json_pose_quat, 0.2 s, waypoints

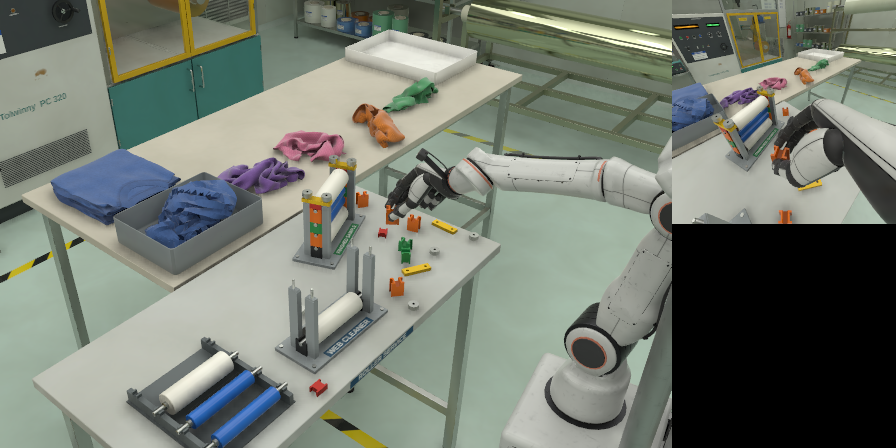R 594 -103 202, 55 26 -79, 43 -90 1, 17, tips 21 48 176, 34 86 178, 9 87 177, -14 61 79, -31 59 72. Base. Camera -46 1205 1103, 44 -71 -54, -85 -53 0
{"arm": {"position": [0.594, -0.103, 0.202], "rotation": [0.069, -0.923, -0.210, -0.316], "gripper": 0.017, "thumb": [0.021, 0.048, 0.176], "index": [0.034, 0.086, 0.178], "middle": [0.009, 0.087, 0.177], "ring": [-0.014, 0.061, 0.079], "little": [-0.031, 0.059, 0.072]}, "base": [0.000, 0.000, 0.000]}

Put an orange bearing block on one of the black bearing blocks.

{"arm": {"position": [0.594, -0.043, 0.221], "rotation": [0.033, -0.941, -0.104, -0.321], "gripper": 0.003, "thumb": [0.024, 0.070, 0.168], "index": [0.032, 0.075, 0.174], "middle": [0.008, 0.076, 0.173], "ring": [-0.015, 0.060, 0.079], "little": [-0.030, 0.059, 0.073]}}
